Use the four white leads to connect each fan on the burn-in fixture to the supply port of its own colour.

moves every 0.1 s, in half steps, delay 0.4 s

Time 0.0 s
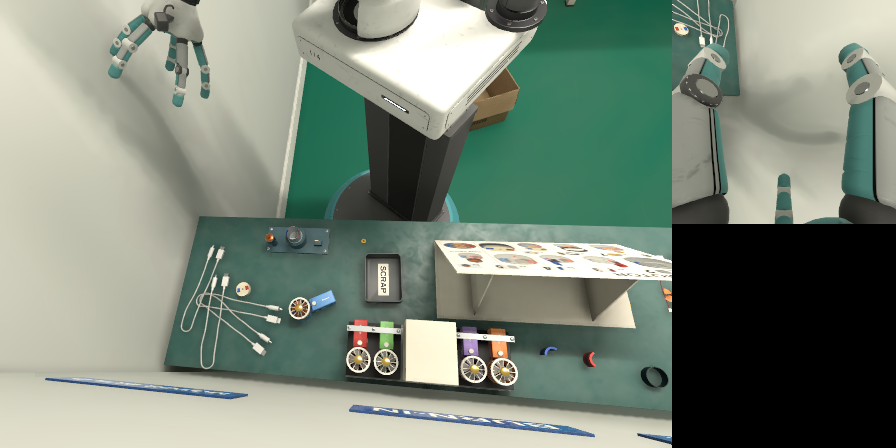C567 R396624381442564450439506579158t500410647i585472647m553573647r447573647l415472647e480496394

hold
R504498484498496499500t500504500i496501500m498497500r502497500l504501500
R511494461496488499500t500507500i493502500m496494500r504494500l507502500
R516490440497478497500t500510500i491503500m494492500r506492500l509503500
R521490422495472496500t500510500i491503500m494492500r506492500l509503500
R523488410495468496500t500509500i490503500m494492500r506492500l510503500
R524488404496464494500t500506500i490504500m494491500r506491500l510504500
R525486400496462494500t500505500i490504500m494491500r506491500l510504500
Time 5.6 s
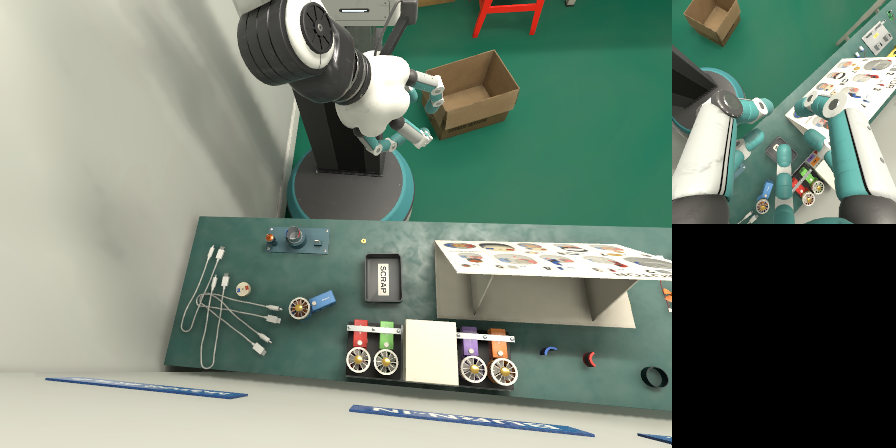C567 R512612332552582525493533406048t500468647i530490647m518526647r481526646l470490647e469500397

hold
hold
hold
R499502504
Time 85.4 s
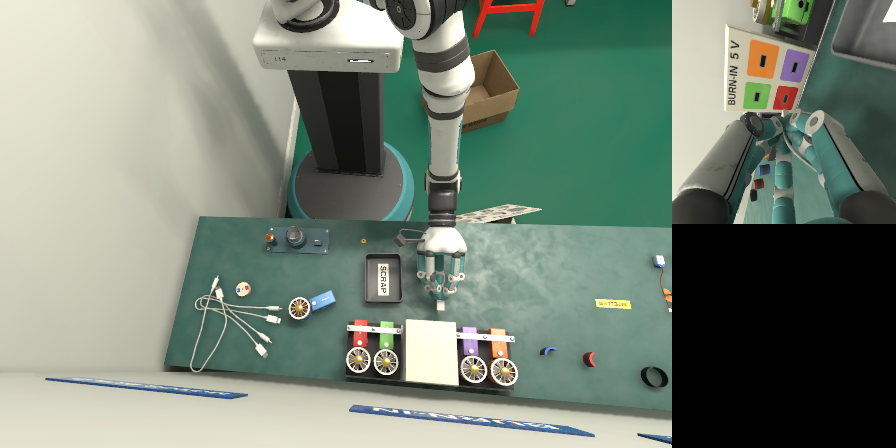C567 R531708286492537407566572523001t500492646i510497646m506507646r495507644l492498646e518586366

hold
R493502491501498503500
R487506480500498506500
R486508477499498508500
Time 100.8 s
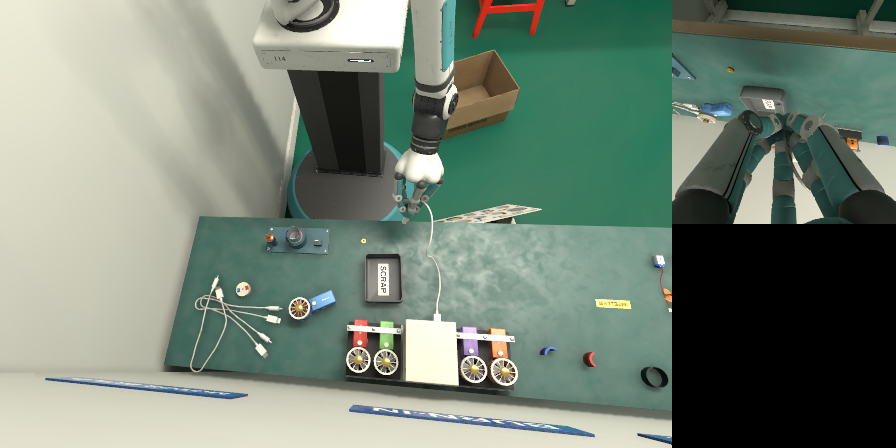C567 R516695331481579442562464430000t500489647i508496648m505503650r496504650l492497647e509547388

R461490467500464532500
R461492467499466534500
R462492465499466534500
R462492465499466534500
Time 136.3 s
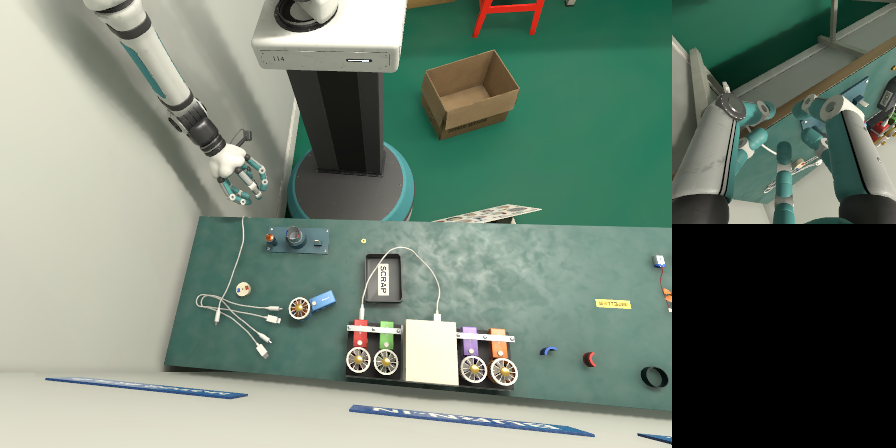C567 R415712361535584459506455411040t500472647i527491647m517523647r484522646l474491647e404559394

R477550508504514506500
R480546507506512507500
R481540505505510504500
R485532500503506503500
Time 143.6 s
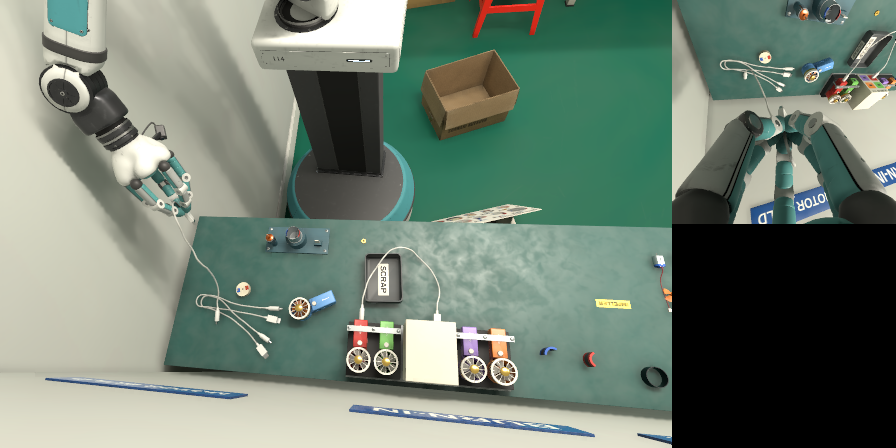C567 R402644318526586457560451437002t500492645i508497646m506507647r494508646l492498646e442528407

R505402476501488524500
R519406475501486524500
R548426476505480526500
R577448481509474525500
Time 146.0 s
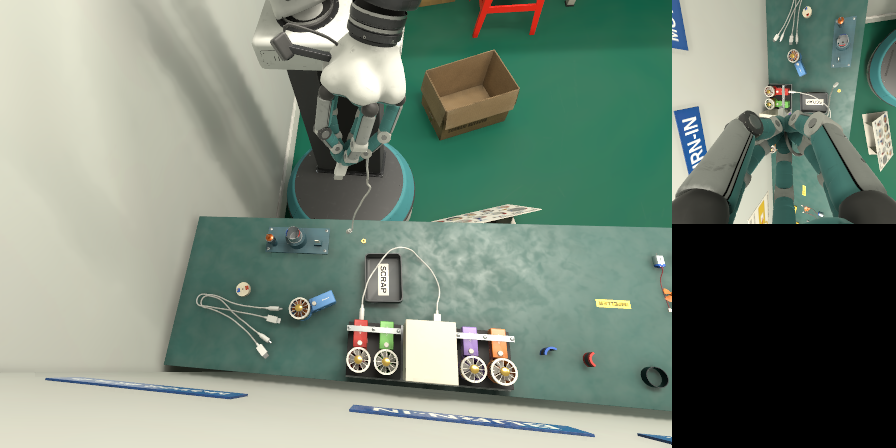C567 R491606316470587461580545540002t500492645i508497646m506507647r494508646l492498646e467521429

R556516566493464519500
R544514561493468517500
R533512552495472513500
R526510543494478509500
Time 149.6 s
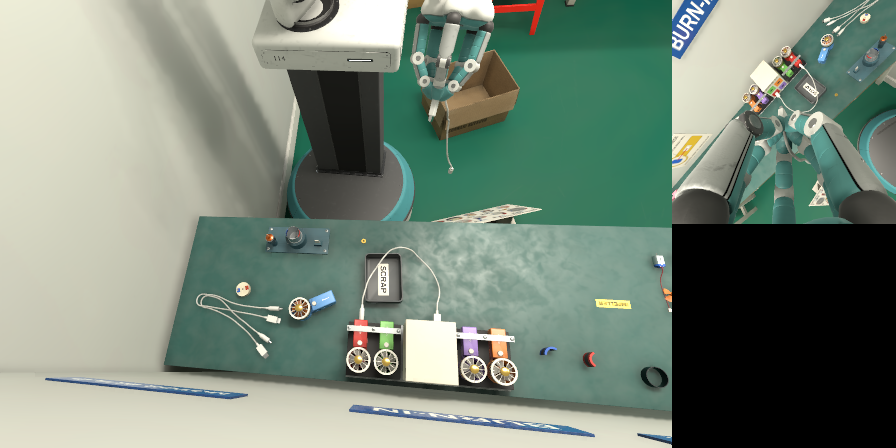C567 R524613345476570432524572565002t500492645i508498646m506507647r494508646l492498646e462521435

hold
hold
hold
hold
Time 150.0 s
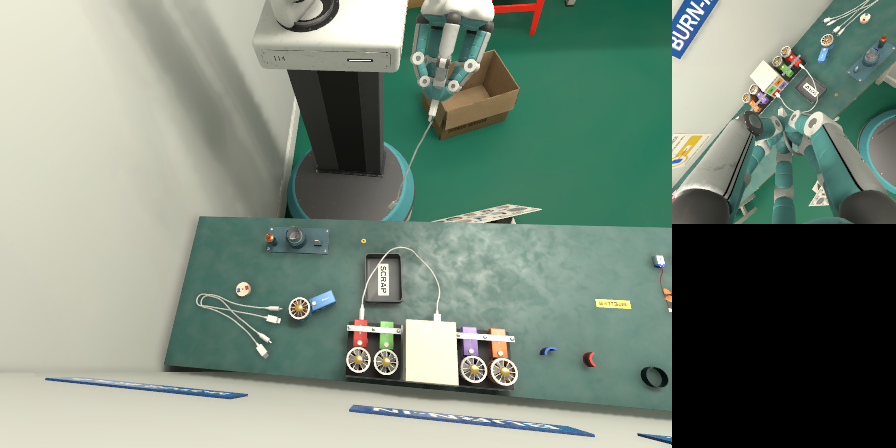C567 R524613345476570432524572565002t500492645i508498646m506507647r494508646l492498646e462521435

hold
hold
hold
hold
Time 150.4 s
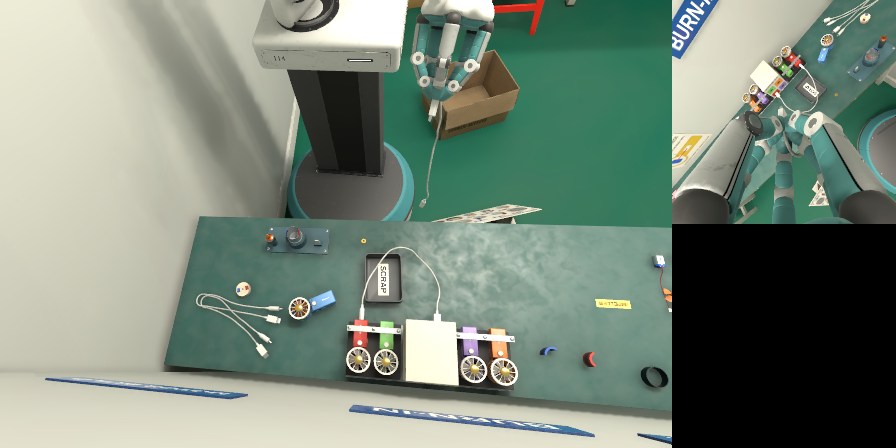C567 R524613345476570432524572565002t500492645i508498646m506507647r494508646l492498646e462521435

hold
hold
hold
hold
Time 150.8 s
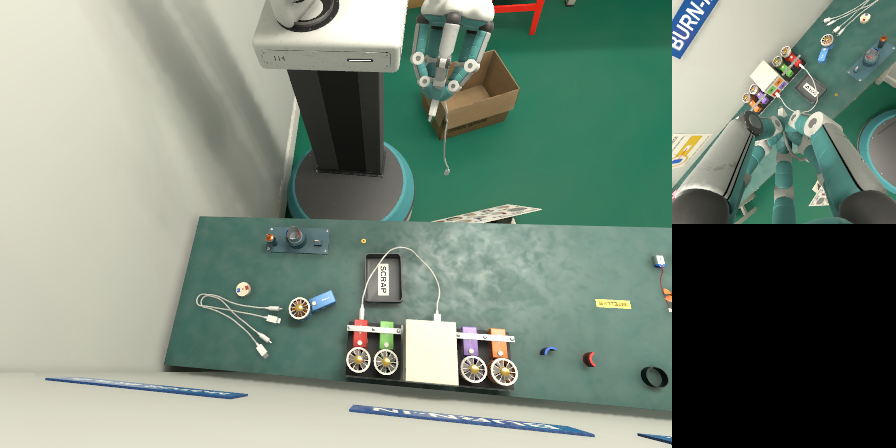C567 R524613345476570432524572565002t500492645i508498646m506507647r494508646l492498646e462521435

hold
hold
hold
hold
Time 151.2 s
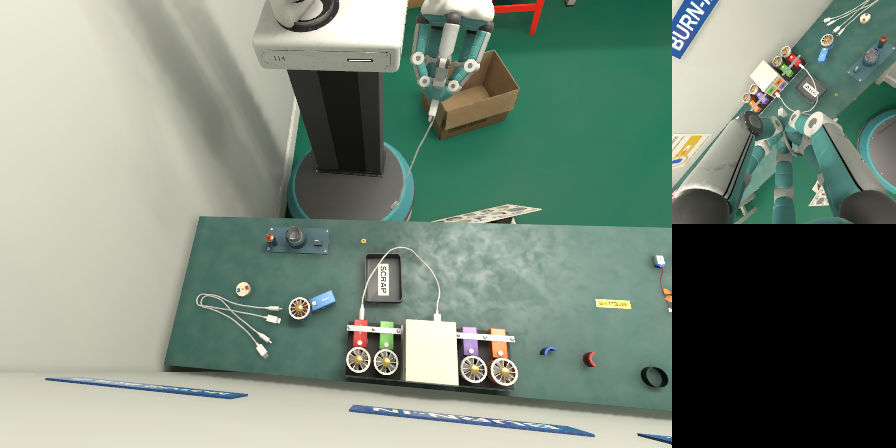C567 R524613345476570432524572565002t500492645i508498646m506507647r494508646l492498646e462521435

hold
hold
hold
hold
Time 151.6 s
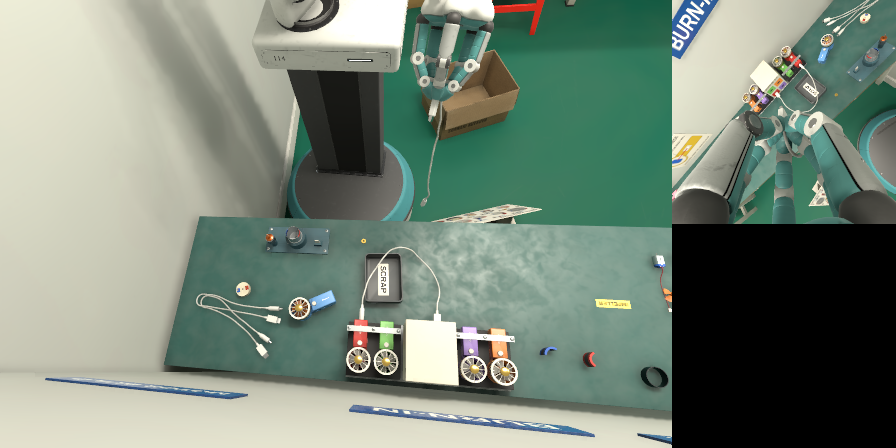C567 R524613345476570432524572565002t500492645i508498646m506507647r494508646l492498646e462521435

hold
hold
hold
hold
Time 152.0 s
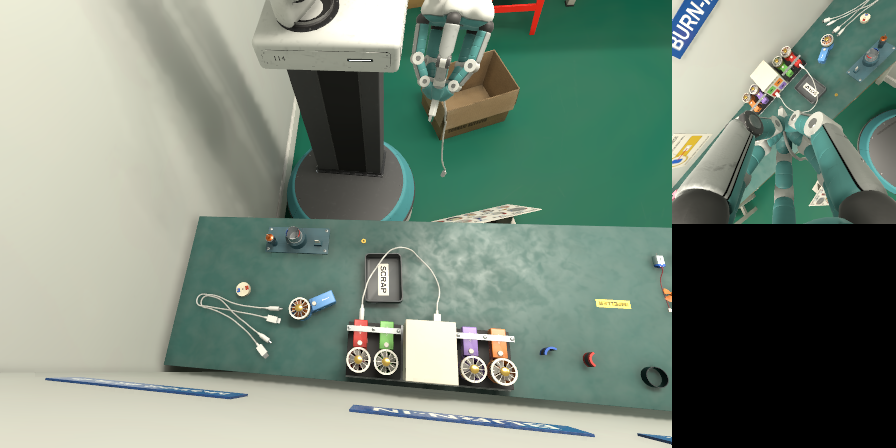C567 R524613345476570432524572565002t500492645i508498646m506507647r494508646l492498646e462521435

hold
hold
hold
R497518501502494512500
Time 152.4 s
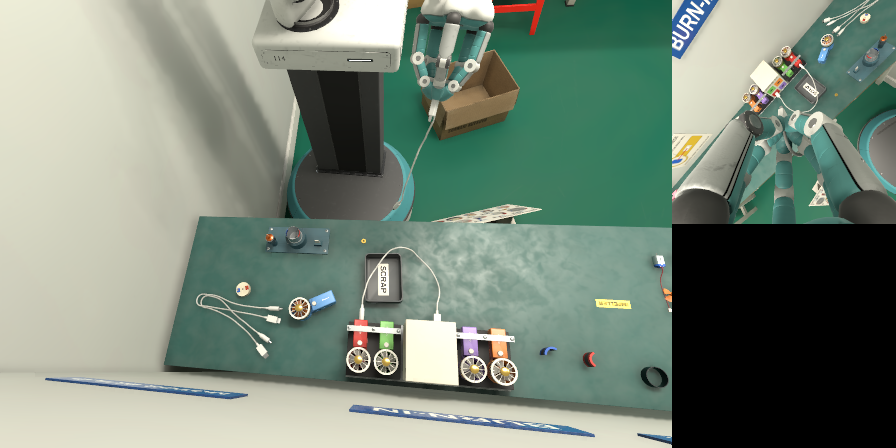C567 R524613345476570432524572565002t500492645i508498646m506507647r494508646l492498646e462521435

R498538499504486523500
R500554500504480532500
R497560501505478536500
R497564501504476538500
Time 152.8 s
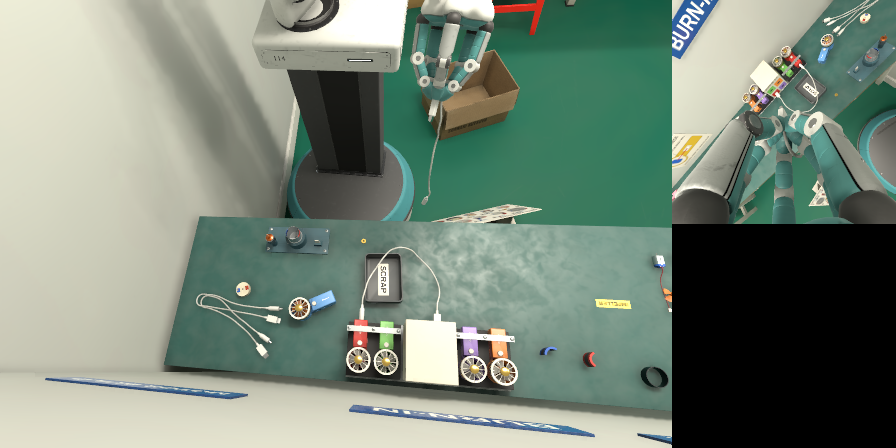C567 R524614345476569432523572566002t500492645i508498646m506507647r494508646l492498646e463521434

R497566501506474539500
R498568499508474540500
R499568497508474538500
R500570489508474538500
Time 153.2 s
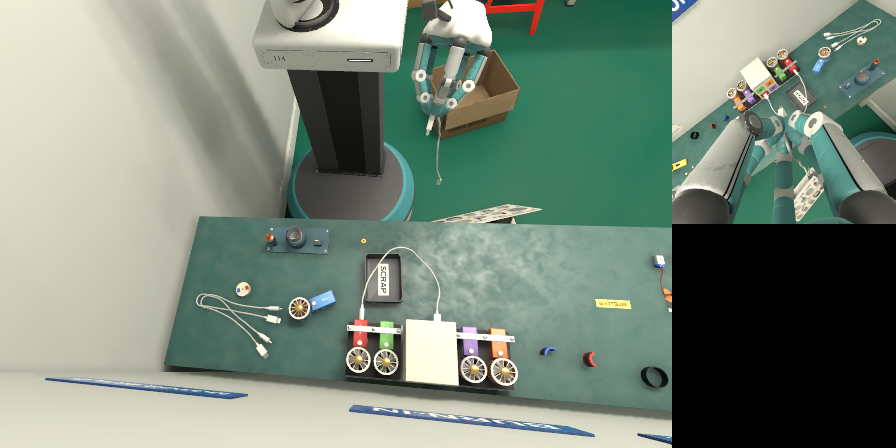C567 R524624345470566431498572569002t500492645i508498646m506507647r494508646l492498646e472522429

R499570480508474540500
R501572466508476540500
R502574453508476538500
R501574444507478535500
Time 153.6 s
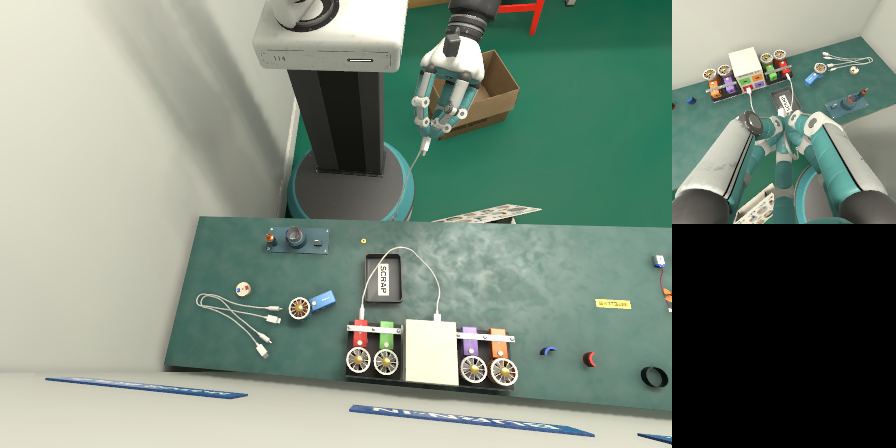C567 R524639344465559427464563569002t500492645i508498646m506507647r494508646l492498646e486525421

R501570440506478533500
R501570438507478531500
R501570438506478528500
R501570438507480526500
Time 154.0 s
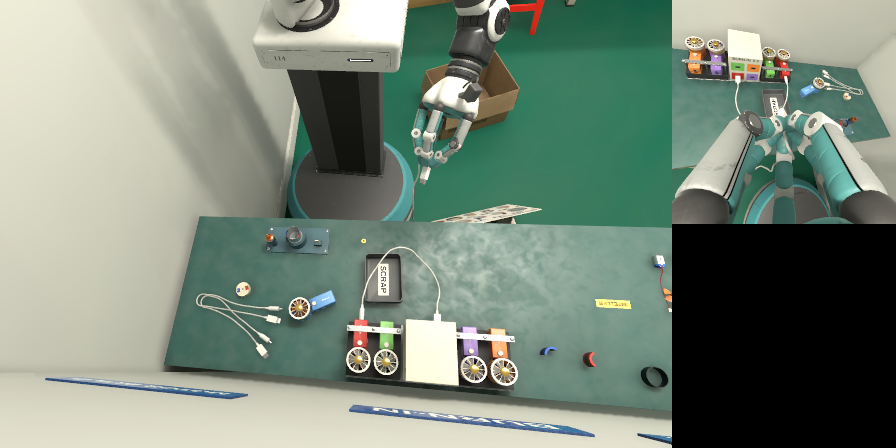C567 R524657336461552424433541562002t500492645i508498646m506507647r494508646l492498646e508537407

R501568438507480526500
R501568438505478526500
R501568440504478523500
R495566438504480521500
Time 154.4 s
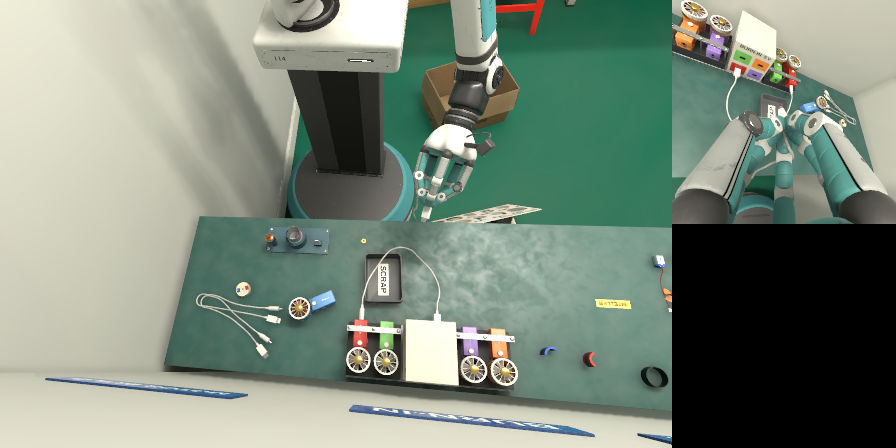C567 R525673322462547420417520551002t500492645i508498646m506507647r494508646l492498646e518551393

R490564433504480521500
R486562432503482520500
R481558434501484520500
R479550440500484517500
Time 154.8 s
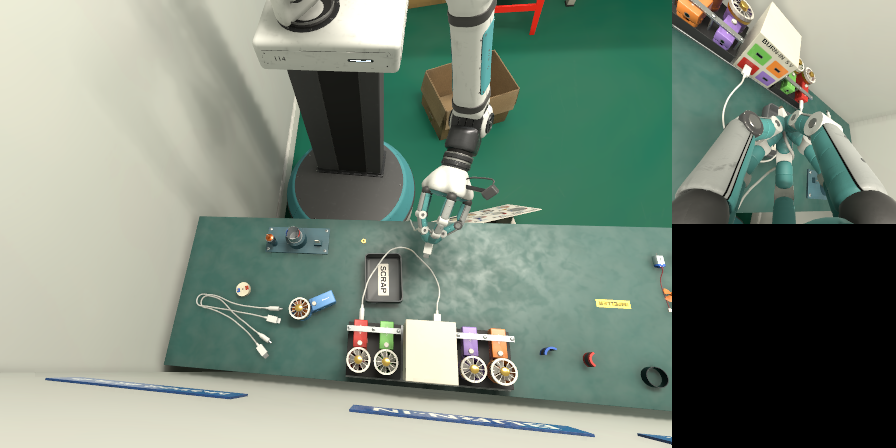C567 R526688308466543416408501538002t500492645i508498646m506507647r494508646l492498646e523567381

R480542447500486515500
R487532458500490511500
R490522470500492506500
R493510486
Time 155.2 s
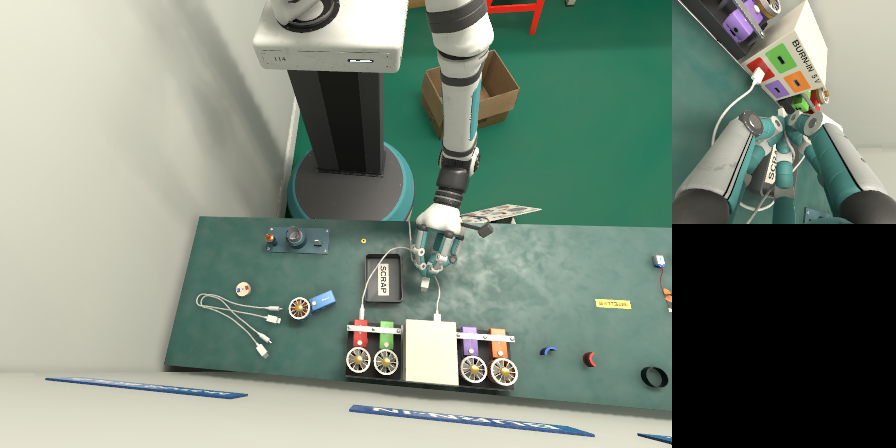C567 R523701295469540414405487528002t500492645i508498646m506507647r494508646l492498646e522578372

R496502499499498502500
hold
R499496502
hold
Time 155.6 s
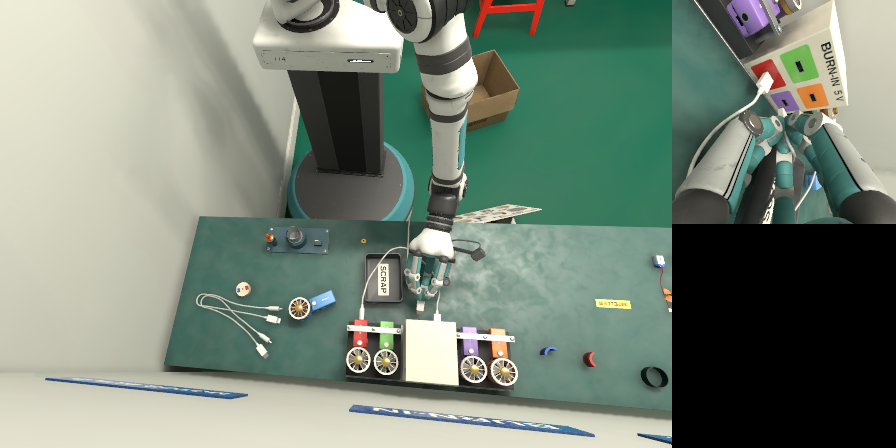C567 R520709285473538411404478520002t500492645i508498646m506507647r494508646l492498646e518588365

hold
hold
R499496502
hold
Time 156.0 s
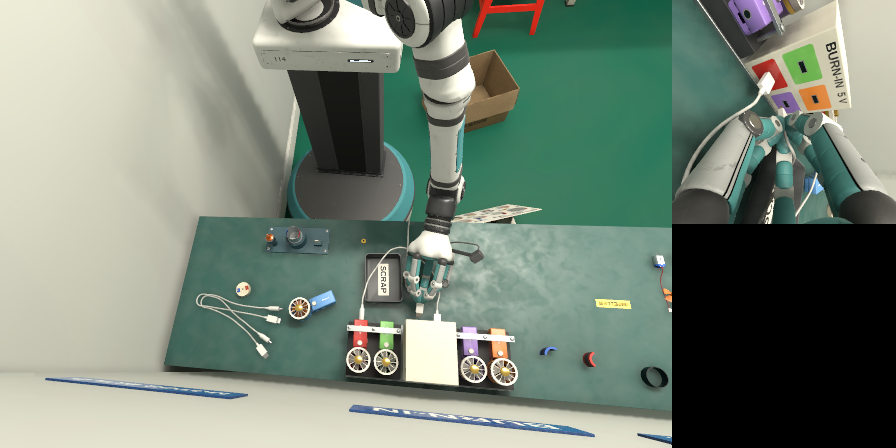C567 R520710285473537411405477519002t500492645i508498646m506507647r494508646l492498646e518589365

hold
R499498504
hold
hold
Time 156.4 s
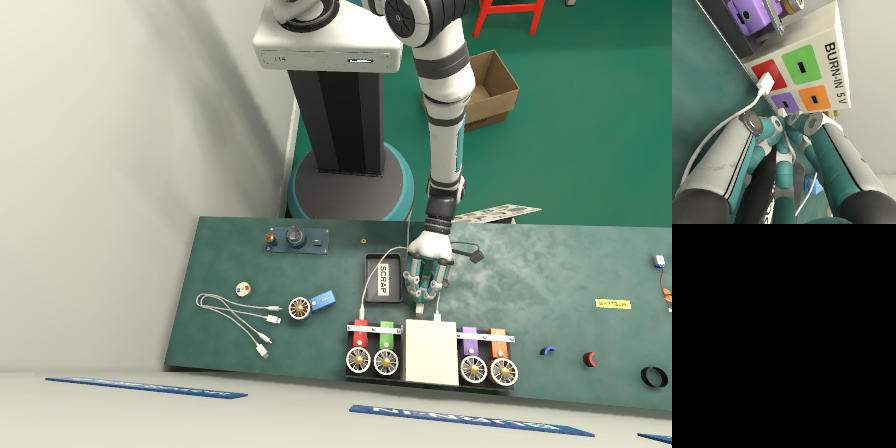C567 R520709285473537411405477519002t500492645i508498646m506507647r494508646l492498646e518588365

hold
R494498493501498503500
R490498487502498505500
R488500487502498505500
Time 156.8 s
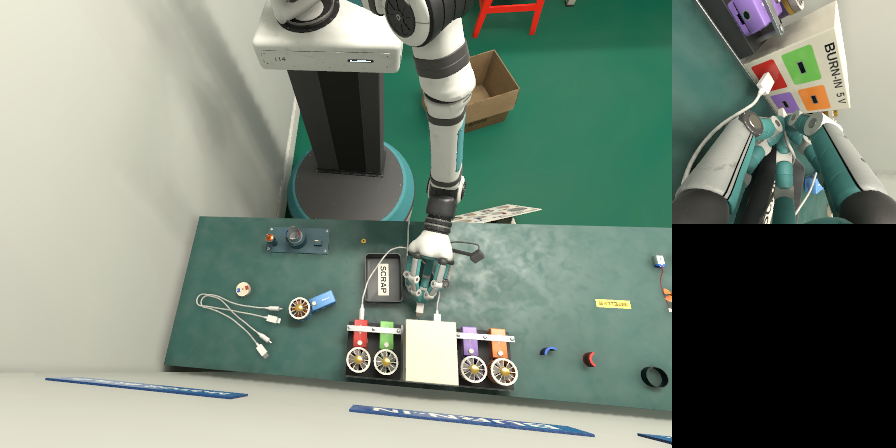C567 R520709285473537411405477519002t500492645i508498646m506507647r494508646l492498646e518588365

R491500490500498504500
R494500493
R498500495
R498498495
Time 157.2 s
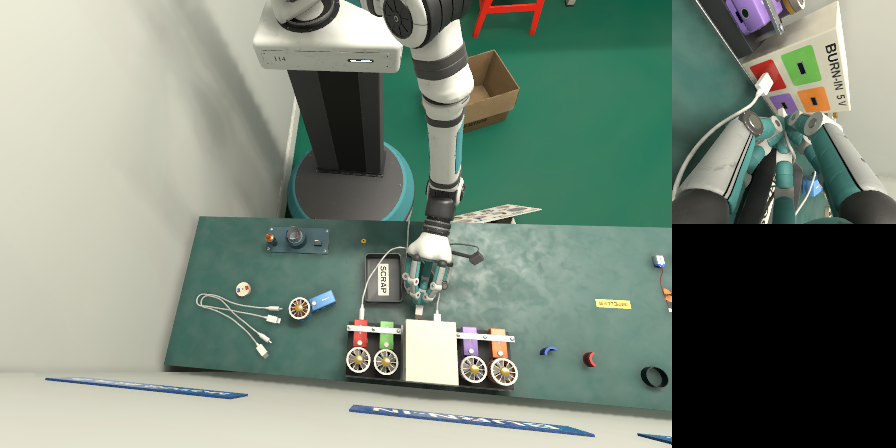C567 R520709283473538411405475518002t500492645i508498646m506507647r494508646l492498646e517589364

R497498497
R497498497
hold
R498498499
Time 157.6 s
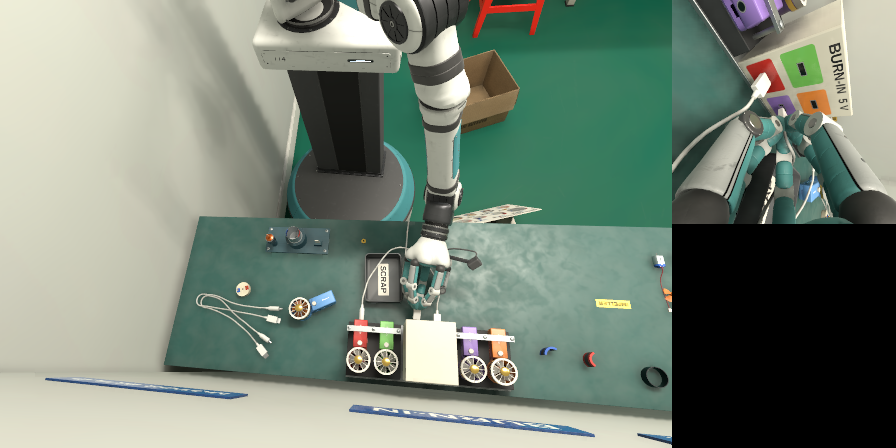C567 R519710281473537411405473517002t500492645i508498646m506507647r494508646l492498646e516590363

R498498499
hold
hold
R497500501
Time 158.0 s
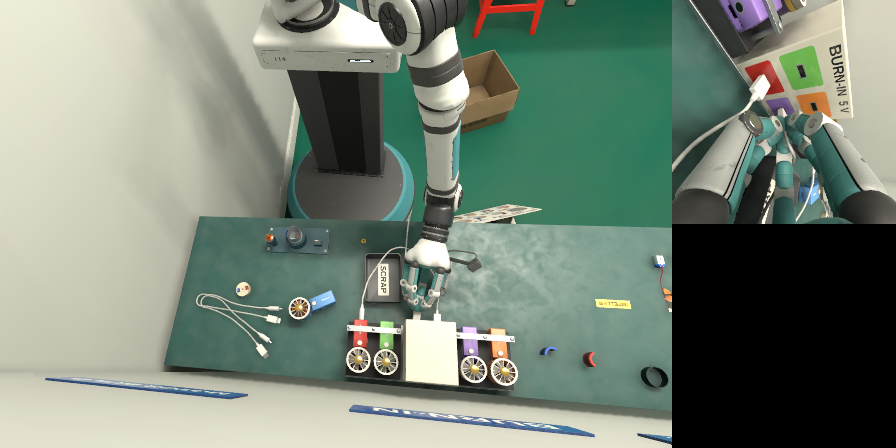C567 R518710280473537411405473517002t500492645i508498646m506507647r494508646l492498646e516590363

R497504501
R497506501
R496508500
R496510500
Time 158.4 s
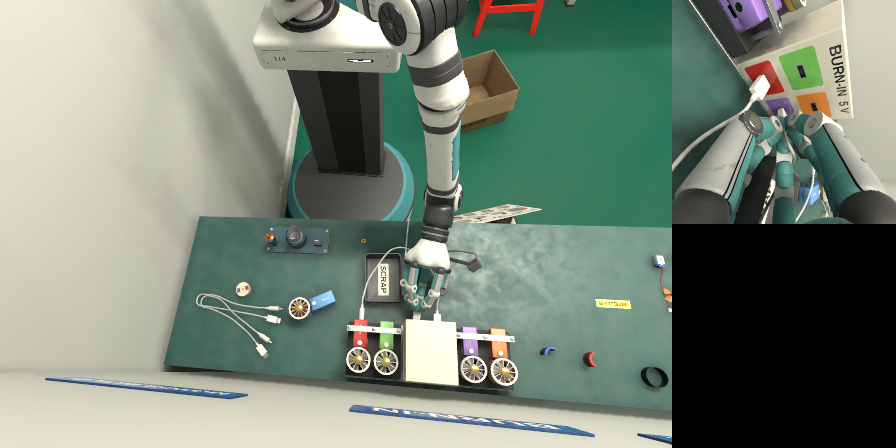C567 R518710280473537411405473518002t500492645i508498646m506507647r494508646l492498646e516590362

R496510500
R494510498
R495510496
R494508487
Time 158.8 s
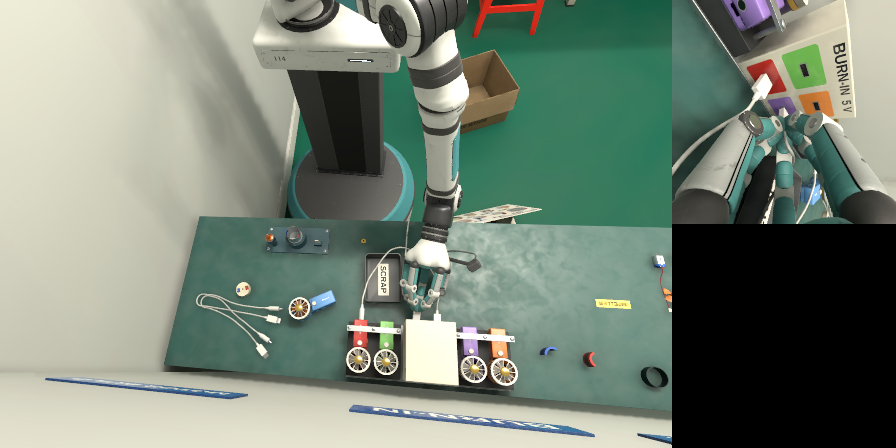C567 R518711280473537411405473518002t500492645i508498645m506507647r494508646l492498646e516591362

R495504481
R492502477
R492500477
R495498481
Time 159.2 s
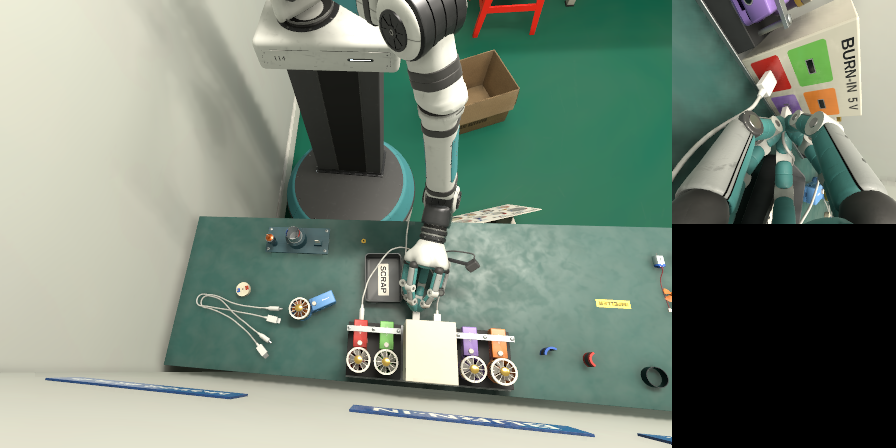C567 R518713281473537411405473518003t500492645i509498645m506508647r494508646l491498647e516593362

R499494480
R501496481
R501498481
R499500480
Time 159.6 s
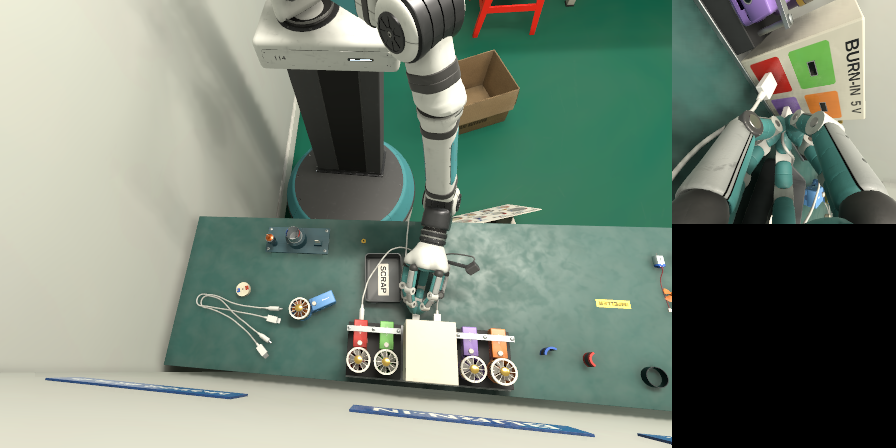C567 R518713279473537411405473517003t500492645i510498645m505508647r494508646l491498647e516593361

R497500481
R497498481
hold
hold
